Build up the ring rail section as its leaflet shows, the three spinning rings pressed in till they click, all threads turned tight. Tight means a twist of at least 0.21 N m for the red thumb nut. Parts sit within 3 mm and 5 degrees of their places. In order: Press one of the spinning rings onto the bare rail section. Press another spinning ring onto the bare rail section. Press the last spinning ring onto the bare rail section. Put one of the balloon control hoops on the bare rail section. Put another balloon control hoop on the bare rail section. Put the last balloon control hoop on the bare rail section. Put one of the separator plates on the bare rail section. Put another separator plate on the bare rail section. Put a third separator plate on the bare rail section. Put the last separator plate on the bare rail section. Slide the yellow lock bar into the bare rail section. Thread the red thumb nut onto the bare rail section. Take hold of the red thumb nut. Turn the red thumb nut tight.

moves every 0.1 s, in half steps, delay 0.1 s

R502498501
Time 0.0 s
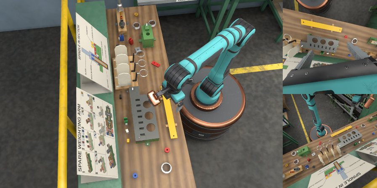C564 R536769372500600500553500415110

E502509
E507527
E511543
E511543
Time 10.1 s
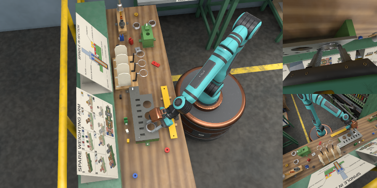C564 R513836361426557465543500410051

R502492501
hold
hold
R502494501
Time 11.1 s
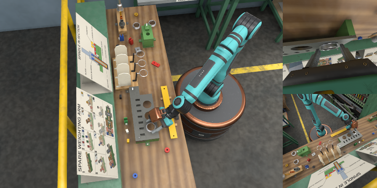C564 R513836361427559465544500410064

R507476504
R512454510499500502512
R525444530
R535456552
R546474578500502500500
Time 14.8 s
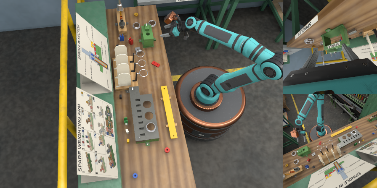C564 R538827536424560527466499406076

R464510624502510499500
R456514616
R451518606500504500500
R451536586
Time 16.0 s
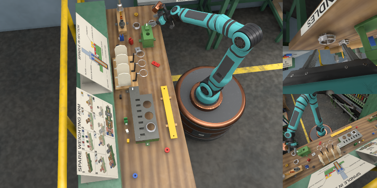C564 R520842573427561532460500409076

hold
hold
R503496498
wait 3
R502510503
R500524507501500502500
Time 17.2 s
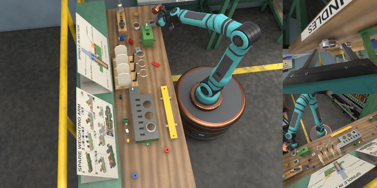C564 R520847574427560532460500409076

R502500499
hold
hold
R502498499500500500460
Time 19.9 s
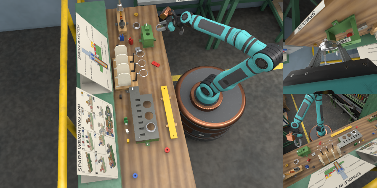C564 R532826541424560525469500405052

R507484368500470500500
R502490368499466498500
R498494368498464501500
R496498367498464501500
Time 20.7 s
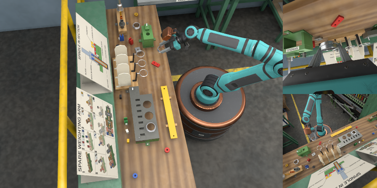C564 R532823487421560490514501401052

R494498366498462500500
R494498366498462500500
R494498367498462500500
R495498368498462502500
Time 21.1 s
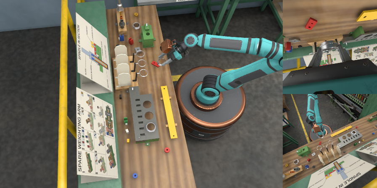C564 R531823465425561474534501406052

R495498366498462502500
R495498366498464499500
R492498367498464499500
R488498368498466499500
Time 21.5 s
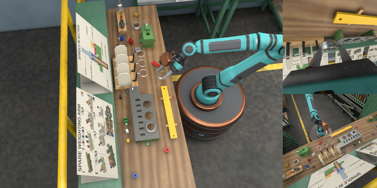C564 R531823440433561457554501416052

R481498370497468501500
R476498371497472501500
R469498372497476501500
R464498373498482499500
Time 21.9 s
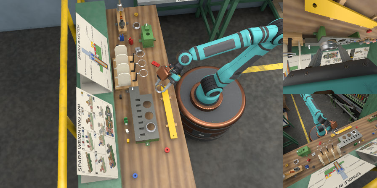C564 R526823413443560444571501429052

R458498377498484499500
R450498380497488500500
R447500387497492500500
R449508401
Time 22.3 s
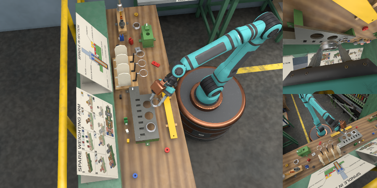C564 R518824390448561440576500435052

R458518423
R472530453499498502500
R485534477
R495526493
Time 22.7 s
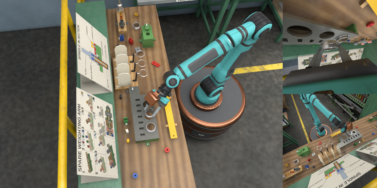C564 R511829379449560439577500436052

hold
hold
hold
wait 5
R500506503
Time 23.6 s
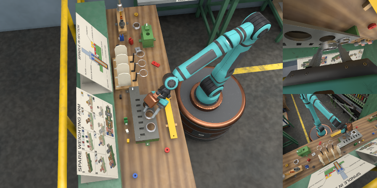C564 R511831379449560439577500436052

R500516503
R500520503
R502518501
R502516501
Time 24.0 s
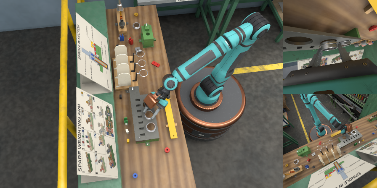C564 R511834379449560439577500436052

R502516501
R502516501
R502518501
R502524501
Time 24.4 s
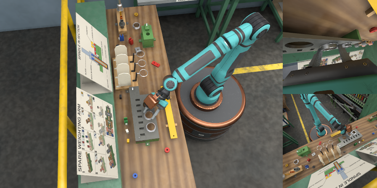C564 R511836379448559438577500436052

R502526501
R502528501
R502526501
R502520501
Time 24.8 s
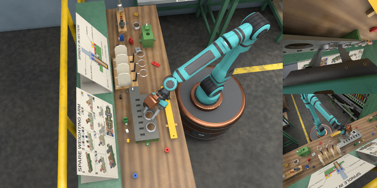C564 R511836379447557437577500436052

R502512501
R502504501
R502498501
R502494501
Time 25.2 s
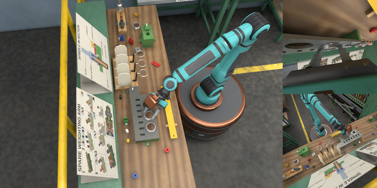C564 R511836379448559438577500436052

R502492501
hold
hold
R502494501
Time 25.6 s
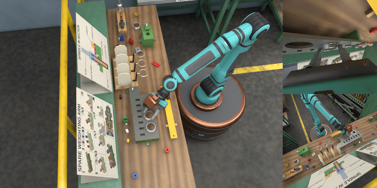C564 R511836379449560439577500436052

R502496501499500502512
hold
R502498501
hold
hold
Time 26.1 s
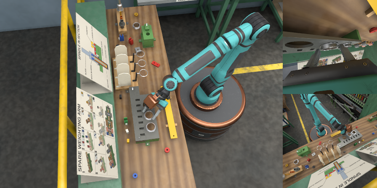C564 R511836379449560439577500436064

hold
R506474505
R508448509500500500512
R510414513
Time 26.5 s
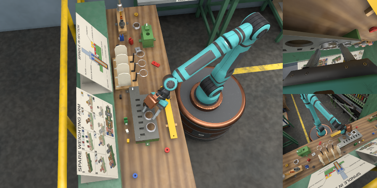C564 R512832380449560439577500436074

R506396518500502500500
R500396540500504500500
R495406567500506500500
R493430596500506500500
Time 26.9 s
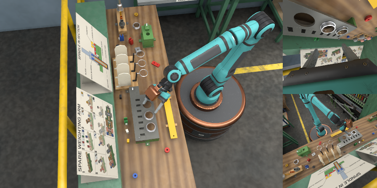C564 R512813387448560440575500434076

R491450612500508500500
R490472621500508500500
R489484624500510500500
R490494626502510501500
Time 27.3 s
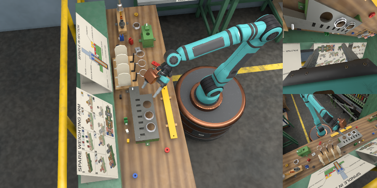C564 R510806409445560442572499431076

R489498626502510501500
R489500628502508501500
R488502628500510500500
R488502627500510500500
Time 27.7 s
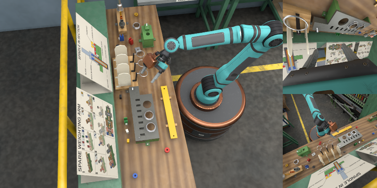C564 R508806430442560445569500427076

R488500627500510500500
R489500626502510501500
R490500627503510499500
R490500627501510498500
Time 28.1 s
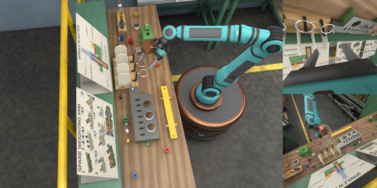C564 R506806454438559448564500423076

R489502627500508500500
R488502628500508500500
R488500628502510501500
R489500628502510501500
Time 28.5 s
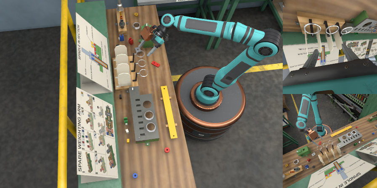C564 R504806478436559451560499420076

R490500627502510501500
R489500628500510500500
R489500627500510500500
R488500629500510500500
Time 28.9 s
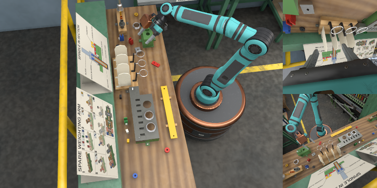C564 R502806502433559456555500416076

R489502628502508501500
R489502627500508500500
R488500627500510500500
R489500624500510500500
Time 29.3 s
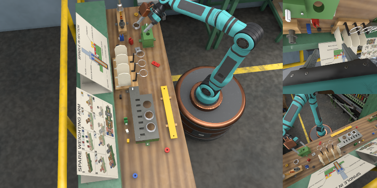C564 R499806526431559459550499414076

R491504624502510501500
R491512624502510501500
R491522621502508501500
R492540613500508500500
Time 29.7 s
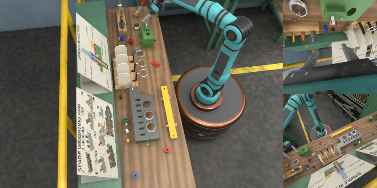C564 R497808550428559464545500411076

R493562600500508500500
R495586574
R496604545
R488608515
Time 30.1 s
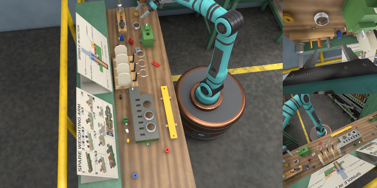C564 R495821568427559466542500409076

R479602494500502500500
R476580488
R482554489
R491526494
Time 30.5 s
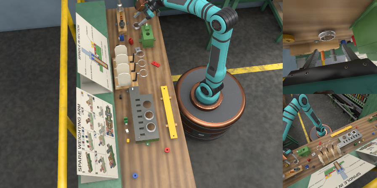C564 R491839567427559467541500409076

R499508498
R502498499
hold
hold
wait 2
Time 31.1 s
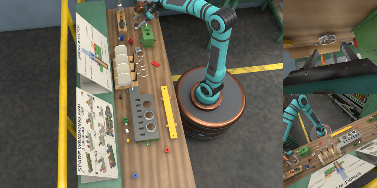C564 R490842567427559467541500409076

R502496499
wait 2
R500508498
R496520499502500500500
R496526499
R500522500
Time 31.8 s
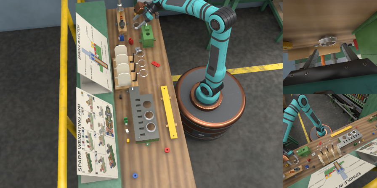C564 R490844567426559467541500409076

R502514499
R502508499
hold
hold
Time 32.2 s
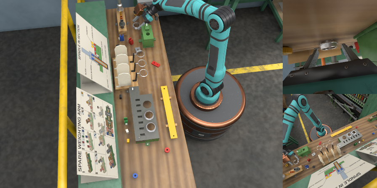C564 R490848567426560468541500409076

R502496500500500500460
R502498500500500500460
R502498500500500500460
R502498499500500500490
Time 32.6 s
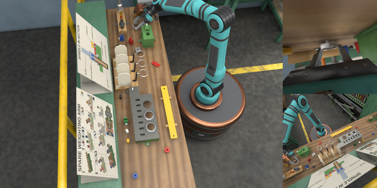C564 R490848567427560468541500409052

R502498499500500500490
R502498499500500500490
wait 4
R502474499
R502448499
R503416497
R504398491
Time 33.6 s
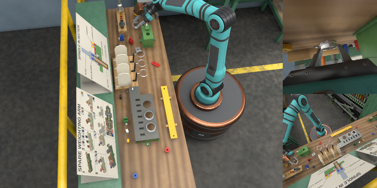C564 R489844567427560467541500409052

R506390469500498500500
R509400442500496500500
R512422414499494502500
R513444396499494502500
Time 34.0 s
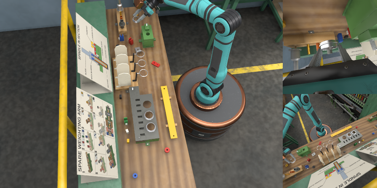C564 R490825561427560467542500409052

R516464384499494502500
R516478380500494500500
R516488377500492500500
R517494378500492500500
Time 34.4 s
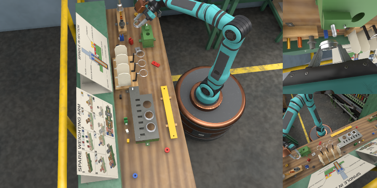C564 R493817537428560464545501411052

R516496377498492499500
R518496377498492499500
R517496379499492502500
R517498378499492502500
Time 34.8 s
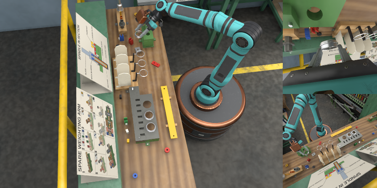C564 R495817517430560461549500413052

R516498378499492502500
R516498377498492499500
R515496377500492500500
R517496377500492500500
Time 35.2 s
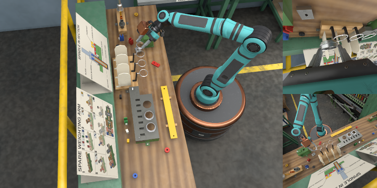C564 R498817490432560457554500416052

R518496377
R517496378497494501500
R516496378497492501500
R514496379500492500500
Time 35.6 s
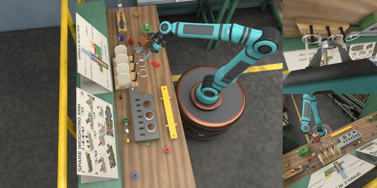C564 R500817470434560455557500418052

R514496378500492500500
R516496378500492500500
R515498378497492501500
R514498379499492502500
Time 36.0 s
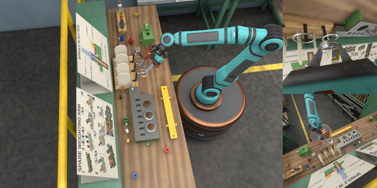C564 R503817446436560452561500420052

R514498378499492502500
R515498378500492500500
R515500377498492499500
R515504379497492501500
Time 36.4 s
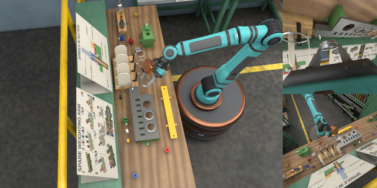C564 R506817423438560449564501423052

R513512389497492501500
R513520407
R508532439500496500500
R503542469
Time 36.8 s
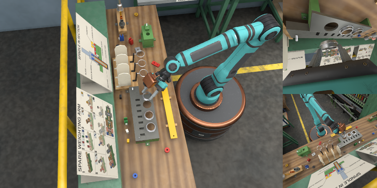C564 R508820402441560446567500426052

R502548489
R501544498
R502526501
hold
